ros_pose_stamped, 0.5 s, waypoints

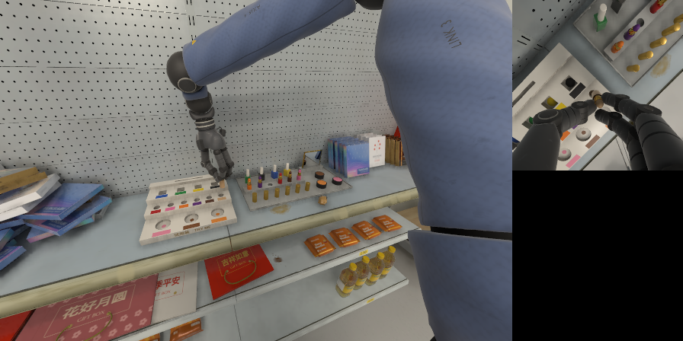R 710 -70 133, -4 -12 -99, -74 -66 11, 1, tips 0 -13 175, 15 15 178, -15 6 175. Base. Head -18 28. Camera 142 -31 451, 84 -27 -47, -31 -95 0
pose: {position: {x: 0.7099, y: -0.0705, z: 0.1330}, orientation: {x: 0.911, y: -0.407, z: 0.006, w: 0.062}}
gripper: {position: 0.0010}
thumb: {thumb_x: 0.0000, thumb_y: -0.0127, thumb_z: 0.1751}
index: {index_x: 0.0152, index_y: 0.0153, index_z: 0.1780}
middle: {middle_x: -0.0152, middle_y: 0.0062, middle_z: 0.1748}
base: {forward: 0.0000, left: 0.0000, turn_left: 0.000}
head: {pan: -0.316, tilt: 0.487}

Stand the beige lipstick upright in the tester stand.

pose: {position: {x: 0.7086, y: -0.0616, z: 0.1090}, orientation: {x: 0.924, y: -0.377, z: 0.005, w: 0.061}}
gripper: {position: 0.0000}
thumb: {thumb_x: 0.0000, thumb_y: -0.0054, thumb_z: 0.1717}
index: {index_x: 0.0152, index_y: 0.0046, index_z: 0.1744}
middle: {middle_x: -0.0152, middle_y: 0.0052, middle_z: 0.1748}
base: {forward: 0.0000, left: 0.0002, turn_left: 0.000}
